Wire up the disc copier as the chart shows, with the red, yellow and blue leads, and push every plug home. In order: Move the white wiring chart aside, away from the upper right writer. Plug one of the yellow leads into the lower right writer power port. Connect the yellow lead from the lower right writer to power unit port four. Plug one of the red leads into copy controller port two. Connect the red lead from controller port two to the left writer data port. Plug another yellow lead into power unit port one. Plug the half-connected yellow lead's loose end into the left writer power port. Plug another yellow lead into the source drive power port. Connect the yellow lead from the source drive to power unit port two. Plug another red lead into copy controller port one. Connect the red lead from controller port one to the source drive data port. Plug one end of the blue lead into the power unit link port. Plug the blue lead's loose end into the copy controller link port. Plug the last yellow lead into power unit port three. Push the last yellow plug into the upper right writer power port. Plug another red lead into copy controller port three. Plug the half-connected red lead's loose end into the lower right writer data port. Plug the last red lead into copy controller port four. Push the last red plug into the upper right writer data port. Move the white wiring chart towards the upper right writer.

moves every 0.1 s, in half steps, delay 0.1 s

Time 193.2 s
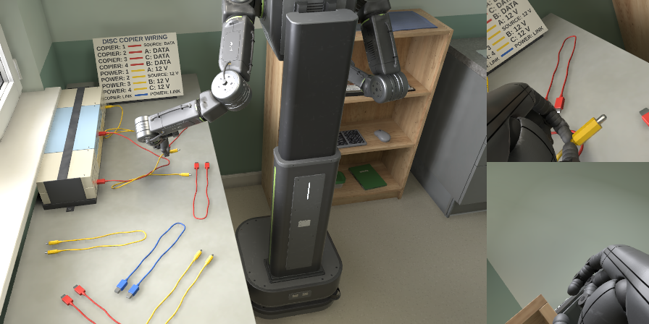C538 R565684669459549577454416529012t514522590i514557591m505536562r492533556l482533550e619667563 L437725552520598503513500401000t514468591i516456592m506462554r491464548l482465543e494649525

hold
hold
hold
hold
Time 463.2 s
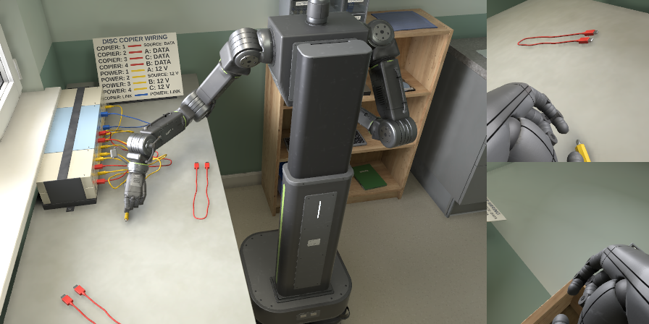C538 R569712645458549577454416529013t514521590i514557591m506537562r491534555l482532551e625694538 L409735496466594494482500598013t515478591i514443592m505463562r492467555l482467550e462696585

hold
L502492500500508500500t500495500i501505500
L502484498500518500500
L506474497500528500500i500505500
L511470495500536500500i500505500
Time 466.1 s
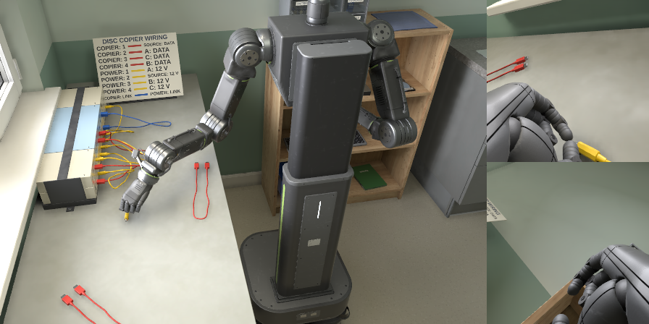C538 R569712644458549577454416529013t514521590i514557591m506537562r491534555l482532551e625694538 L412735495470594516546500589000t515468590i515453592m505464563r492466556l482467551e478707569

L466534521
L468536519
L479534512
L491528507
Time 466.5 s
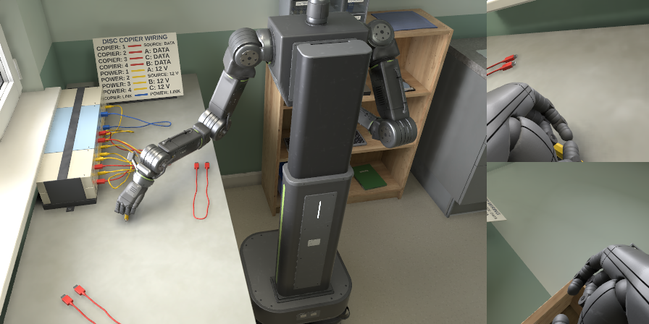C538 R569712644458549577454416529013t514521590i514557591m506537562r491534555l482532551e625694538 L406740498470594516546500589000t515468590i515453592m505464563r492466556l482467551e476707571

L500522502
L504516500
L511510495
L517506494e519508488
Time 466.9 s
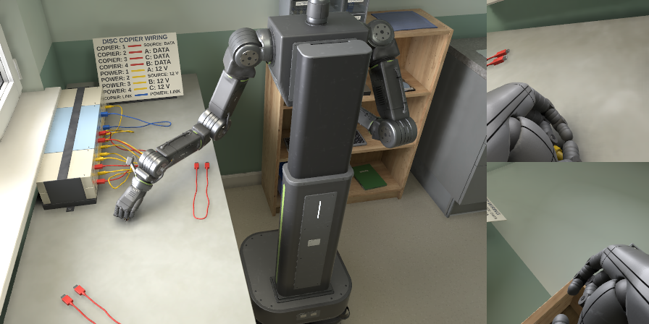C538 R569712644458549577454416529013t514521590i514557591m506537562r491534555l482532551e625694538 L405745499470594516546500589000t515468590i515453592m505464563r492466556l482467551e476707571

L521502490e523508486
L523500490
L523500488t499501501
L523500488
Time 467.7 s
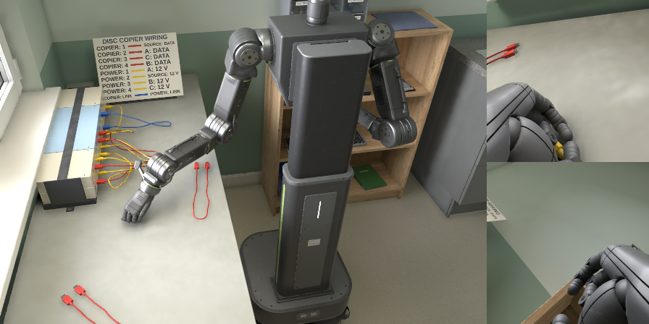C538 R569712645458549577454416529013t514521590i514557591m506537562r491534555l482532551e625694538 L412746495469594516546500589000t515468591i515453592m505464562r492466556l482467551e482709568

L502470500
L502458500t500503500i500497500
L513448495t500508500i499492500
L523450490t500509500i499491500
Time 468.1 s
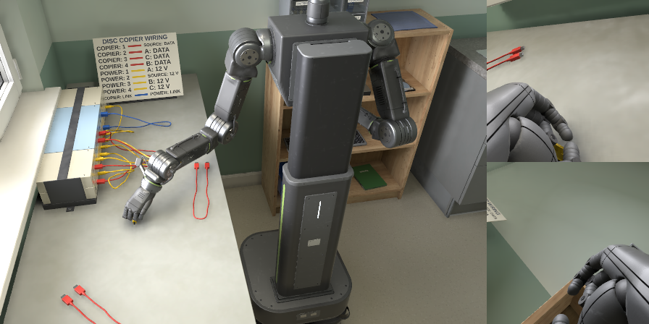C538 R569712644458549577454416529013t514521590i514557591m506537562r491534555l482532551e625694538 L413741495469594516546500589000t514469591i515452592m505464563r492466556l482467551e482709568

L521466492
L513484495
hold
hold
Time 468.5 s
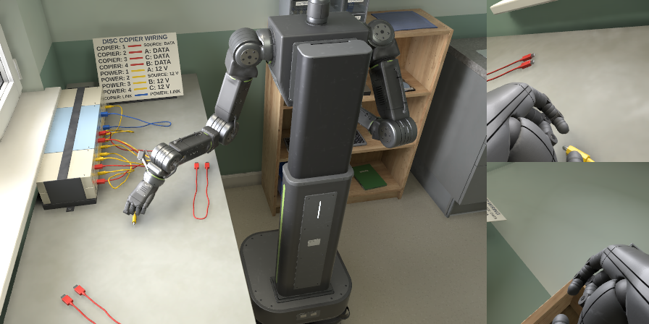C538 R569712644458549577454416529013t514521590i514557591m506537562r491534555l482532551e625694538 L416735493469594516546500589012t514478591i514443592m505464563r492466556l482467551e483709567

hold
L502478502
L506456503
L510430503
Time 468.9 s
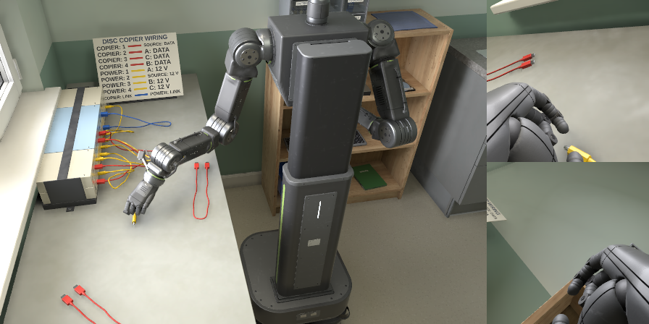C538 R569712644458549577454416529013t514521590i514557591m506537562r491534555l482532551e625694538 L416734493470594516546500589012t514478591i514443592m505464563r492466556l482467551e483709566

L512414503e466490501
L508410503e383452549
L508420503500500502500e290378593
L514436505502500500500e281338584
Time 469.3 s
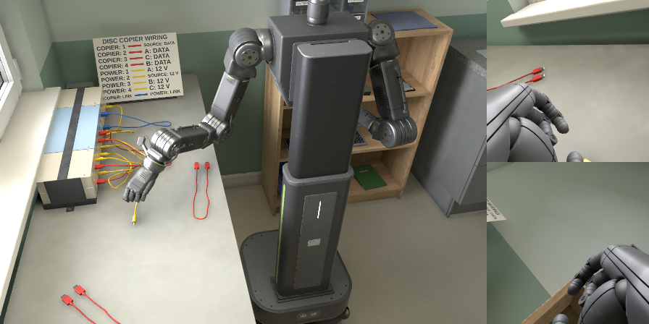C538 R569712644458549577454416529013t514521590i514557591m506537562r491534555l482532551e625694538 L418720494469594515546501589012t514478591i514443592m505464563r492466556l482467551e475706569

L520434506e315316547
L524420504e360318513
L524418500e400340497
L524434498e437378490
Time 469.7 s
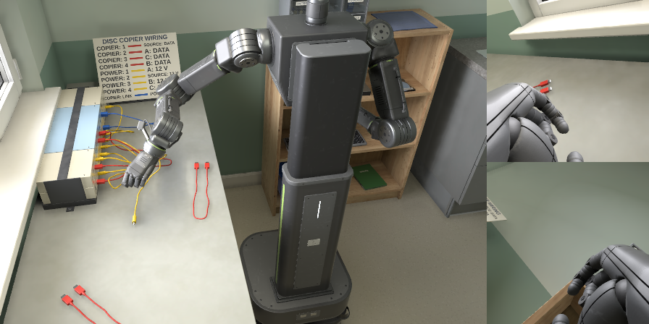C538 R569712645458549577454416529013t514521590i514557591m506537562r491534555l482532551e625694538 L419706495468593515547501588012t514478591i514443592m505464563r492466556l482467551e440676580

L516460500500500496500e467426491
L508480499
hold
hold
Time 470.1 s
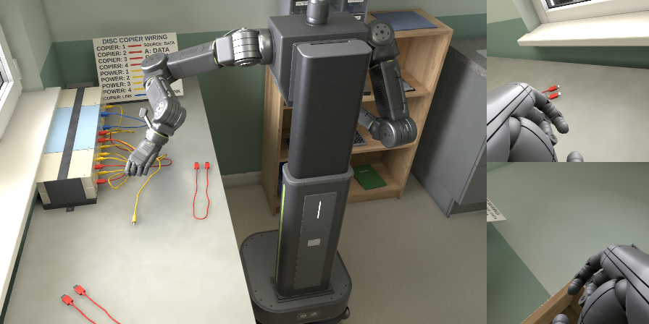C538 R569712644458549577454416529013t514521590i514557591m506537562r491534555l482532551e625694538 L422698494469594515546501589012t514478591i514443592m505464563r492466556l482467551e432660579

hold
hold
R502506500 L502504502
R502516500e500514500 L502514502e500516500
R502528500e502530500 L500528502e500530500
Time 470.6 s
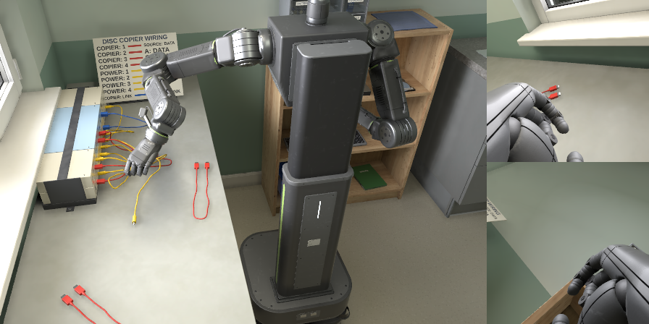C538 R569712644458549577454416529013t514521590i514557591m506537562r491534555l482532551e625694538 L422698494470594516546500589012t514478591i514443592m505464563r492466556l482467551e432659578

R502542502e502544500 L500540500e500544500
R502552502e496548500 L502552500e500548500
R502558500e492550499 L502556500e500550500
R502558500e494550499 L502556500e500550500
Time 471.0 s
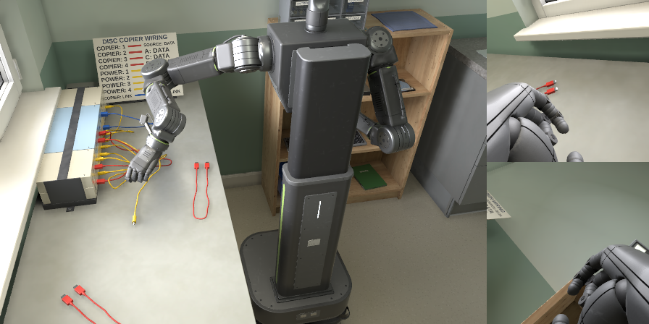C538 R569719645458549577454416529013t514521590i514557591m506537562r491534555l482532551e625701538 L422705494470594516546500589012t514478591i514443592m505464563r492466556l482467551e432666579

R502554500e498550500 L502550500e500550500
R502550502e500550500 L502548500e500550500
R502548500e500550500 L502548502e500550500
R502548500e502550500 L502548502e500550500
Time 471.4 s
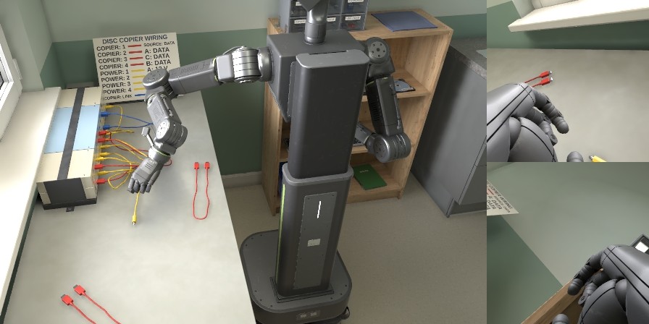C538 R569729644458549577454416529013t514521590i514557591m506537562r491534555l482532551e624710538 L422715494470594516546500589012t514478591i514443592m505464563r492466556l482467551e432675579

R502550500e502550500 L502548500e500550500
R502550500e502550500 L502546500e500550500
R502550500e500550500 L502548500e500550500
R502550500e500550500 L502550500e500550500
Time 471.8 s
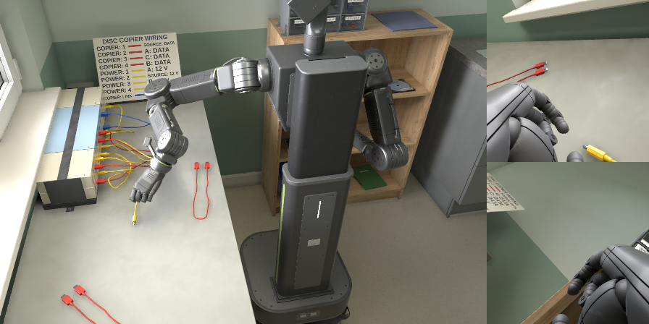C538 R569739644458549577454416529013t514521590i514557591m506537562r491534555l482532551e624719538 L422724494470594516546500589012t514478591i514443592m505464563r492466556l482467551e432684579

R502550502e500550500 L502548500e500550500
R500548502e500550500 L502546500e500550500
R500548500e502550500 L502544502e500550500
R502542500e506548501 L502540502e500550500
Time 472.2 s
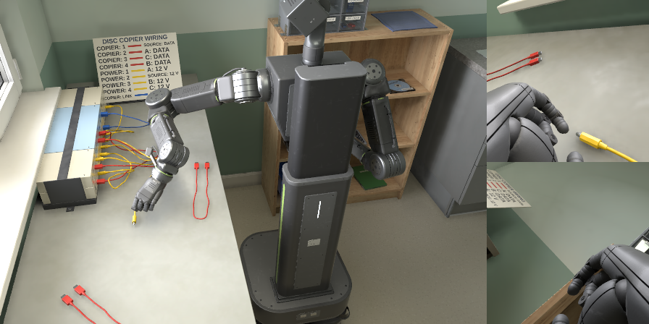C538 R569748645458549577454416529013t514521590i514557591m506537562r491534555l482532551e624729538 L422733494470594516546500589012t514478591i514443592m505464563r492466556l482467551e432694579

R502532500e508542501 L502530500e500544500
R502518500e506526501 L502518500e500528498
hold
hold
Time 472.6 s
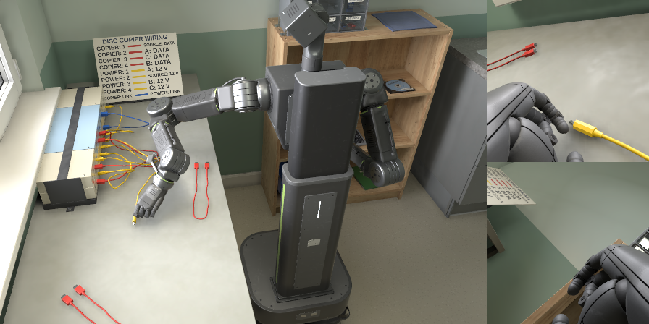C538 R569754645458549577454416529013t514521590i514557591m506537562r491534555l482532551e625736538 L422739494470594516546500589012t514478591i514443592m505464563r492466556l482467551e432702579

hold
L500484500e494482499
L500466500e486458497
L502446500e480432496
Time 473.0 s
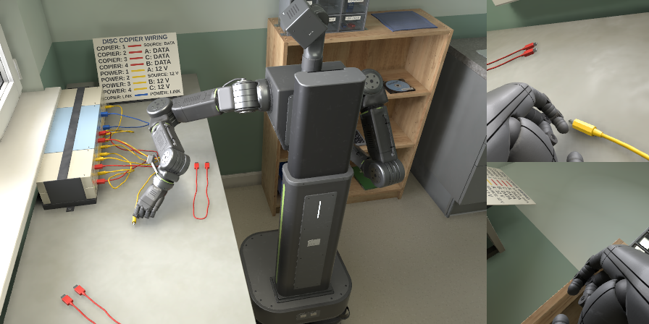C538 R569754644458549577454416529013t514521590i514557591m506537562r491534555l482532551e625736538 L422739494470594516546500589012t514478591i514443592m505464563r492466556l482467551e431701579

L504436500e483426492
L504438500e487432493
L504450498e490448495
L502472500e496472496
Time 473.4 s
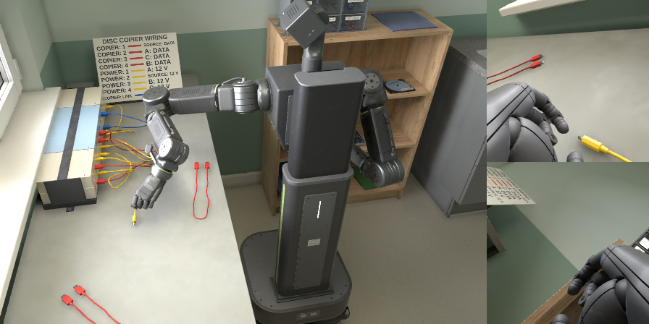C538 R569754644458549577454416529013t514521590i514557591m506537562r491534555l482532551e625736538 L422729494470594515546500589012t514478591i514443592m505464563r492466556l482467551e428689578

Le498486498
hold
hold
L502498500
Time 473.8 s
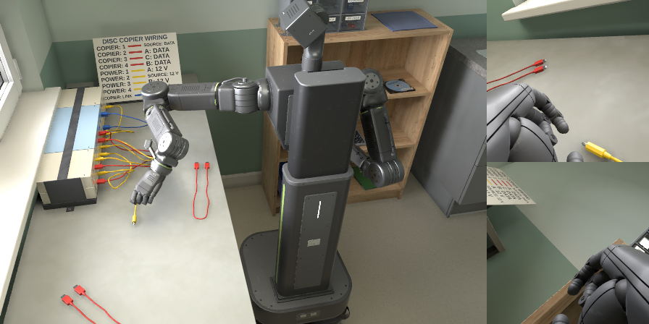C538 R569754644458549577454416529013t514521590i514557591m506537562r491534555l482532551e625736538 L422725494470594516546500589012t514478591i514443592m505464563r492466556l482467551e428685577

hold
L500500502
L497500506e499490506
L493500511500502500500e501482508
L491500515500506500500e499470512
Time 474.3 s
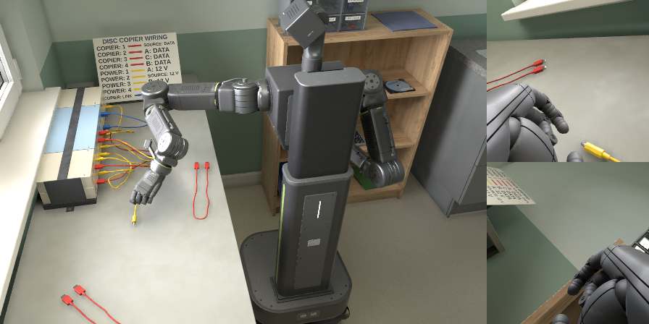C538 R569754644458549577454416529013t514521590i514557591m506537562r491534555l482532551e625736538 L422725495470594516546500589012t514478591i514443592m505464563r492466556l482467551e428684578

L486500517498508500500e499456512
Re500504500 L484500519498506502500e501448514
L482496518498506502500e503438514
L484494519498506502500e505428507
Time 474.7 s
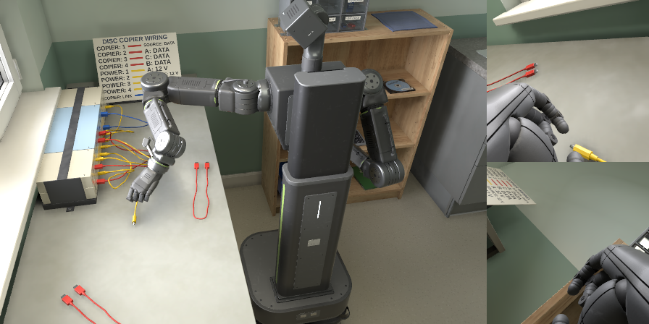C538 R569754644458549577454416529013t514521590i514557591m506537562r491534555l482532551e625736538 L419725498470594516550501587012t514478591i514443592m505464563r492466556l482467551e428677580

L487492513498504502500e508420497
L493490505e511416487
L500490500500500502500e512418477
L507492495500498502500e515420467
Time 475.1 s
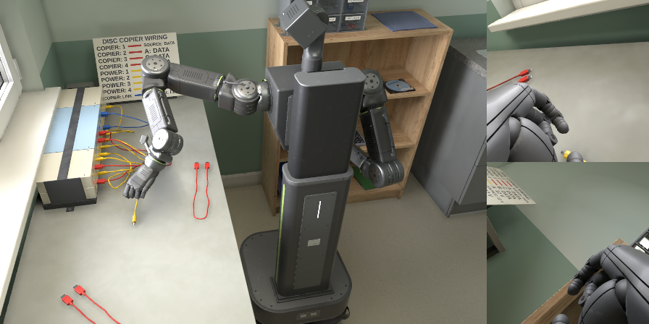C538 R569754644458549577454416529013t514521590i514557591m506537562r491534555l482532551e625736538 L417724500470594516552502585012t514478591i514443592m505464563r492466556l482467551e429663580

L513496489500496500500e516428463
L517500486502494498500e516438459
L521502486502494498500e516448459
L521504486502494498500e514458461
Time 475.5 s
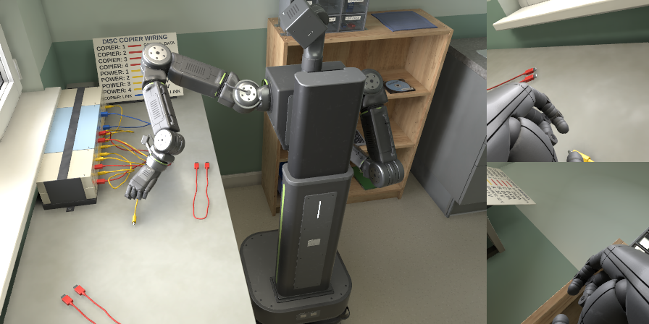C538 R569754644458549577454416529013t514521590i514557591m506537562r491534555l482532551e625736538 L419724498469594516550502587012t514478591i514443592m505464563r492466556l482467551e432650574

L519504490502494498500e511470469
L513504493e508480479
hold
hold
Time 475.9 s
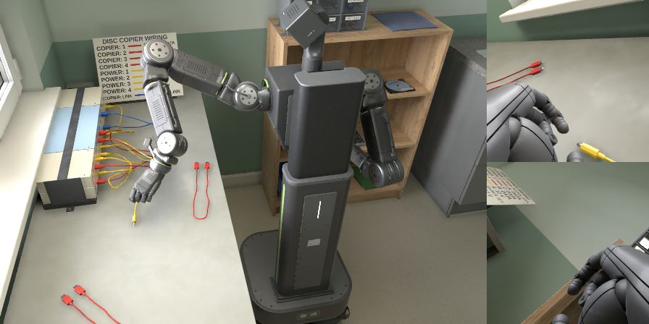C538 R569754644458549577454416529013t514521590i514557591m506537562r491534555l482532551e625736538 L422725496470594516547500588012t514478591i514443592m505464563r492466556l482467551e434644568

hold
L502494502500492500500
L502490502500482500500
L502484504498470502500
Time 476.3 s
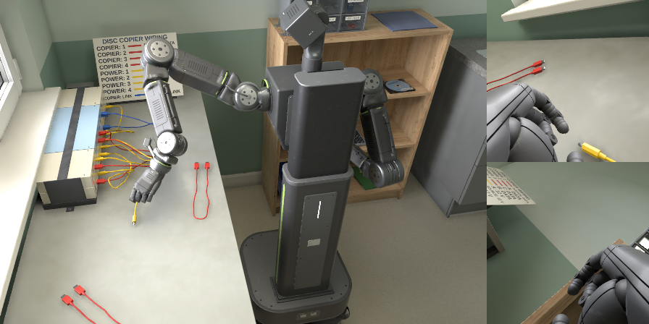C538 R569754644458549577454416529013t514521590i514557591m506537562r491534555l482532551e625736538 L422724496469594515545500589012t514478591i514443592m505464563r492466556l482467551e434643568

L501480508498462504500
L499480512498458504500
L499482514498456502500
L497482514498456502500
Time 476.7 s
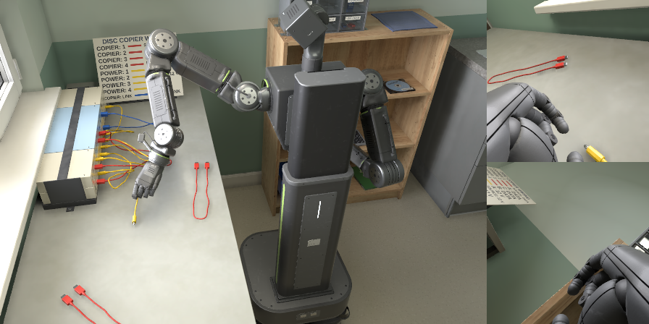C538 R569754644458549577454416529013t514521590i514557591m506537562r491534555l482532551e625736538 L421721497465593506522502597012t514478591i514443592m505464563r492466556l482467551e437638574

L497482514498456502500
L495482516498456504500
L495484516498456504500
L494484518498458504500
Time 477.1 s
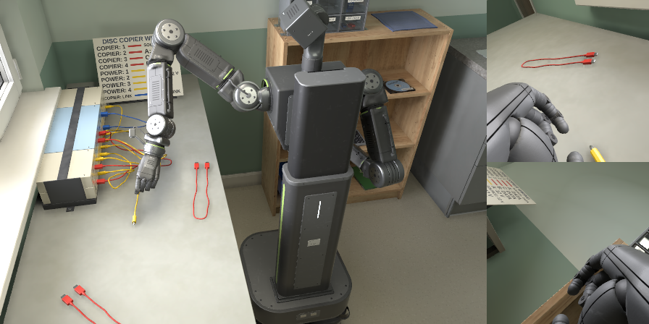C538 R569754644458549577454416529013t514521590i514557591m506537562r491534555l482532551e625736538 L420718499463593495494503600012t514478591i514443592m505464563r492466556l482467551e442633581

L494486518500456504500
L494486518500456502500
L494488520500456502500
L494488520498458502500
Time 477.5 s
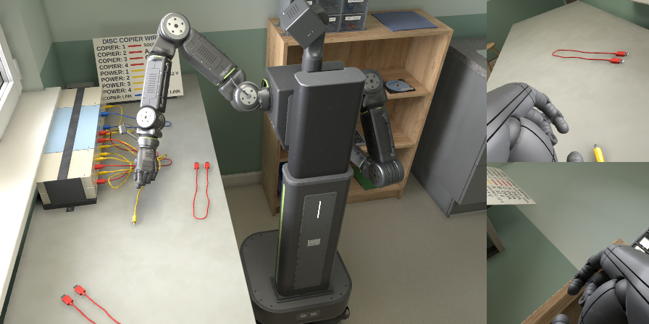C538 R569754644458549577454416529013t514521590i514557591m506537562r491534555l482532551e625736538 L419716502464592484466504594012t514478591i514443592m505464563r492466556l482467551e447628583

L494490520498458504500
L492490519498456504500
L492492519498456504500
L492492519498456502500
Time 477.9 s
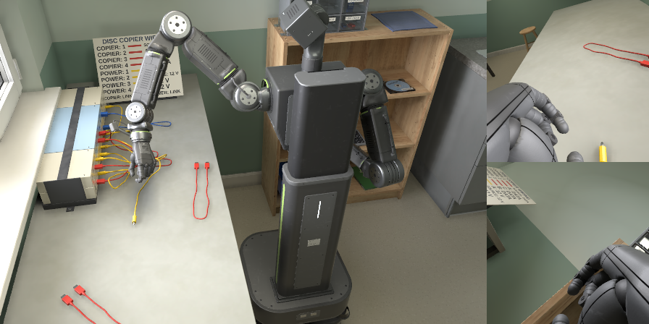C538 R569754644458549577454416529013t514521590i514557591m506537562r491534555l482532551e625736538 L418714505468591473442504581012t514478591i514443592m505464563r492466556l482467551e448627584

L492494521500456502500
L492496521500456504500
L492498521500458504500
L492502519498458504500
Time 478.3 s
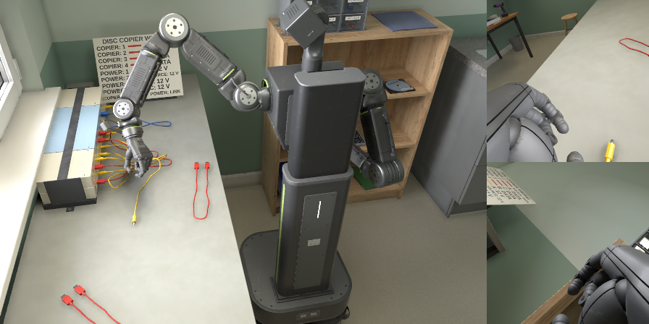C538 R569754644458549577454416529013t514521590i514557591m506537562r491534555l482532551e625736538 L416713508475590464421503562012t514478591i514443592m505464563r492466556l482467551e447628584

L492504519498456504500
L492510517498456504500
L493512515500456504500
L495516512500458502500
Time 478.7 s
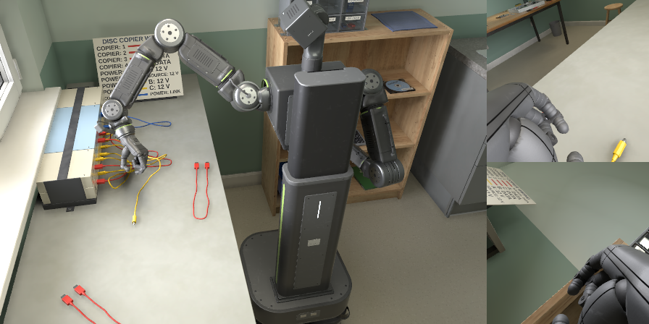C538 R569754645458549577454416529013t514521590i514557591m506537562r491534555l482532551e625736538 L415714512485589457407502537012t514478591i514443592m505464563r492466556l482467551e443632583

L497518508500458502500
L500516504498464502500
L502512502498472504500
L502506500
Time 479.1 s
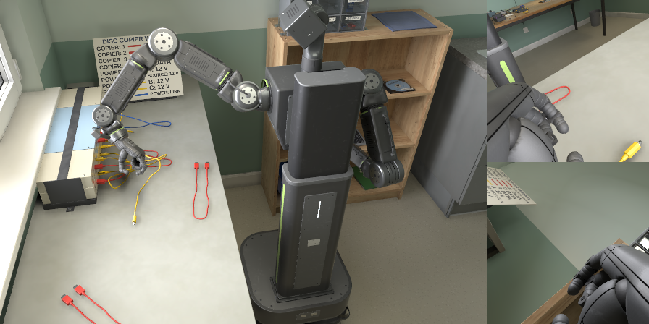C538 R569754644458549577454416529013t514521590i514557591m506537562r491534555l482532551e625736538 L414717513495588453401501513012t514478591i514443592m505464563r492466556l482467551e439638580

L502502500500494502500
hold
hold
L503516486t500497500i500503500
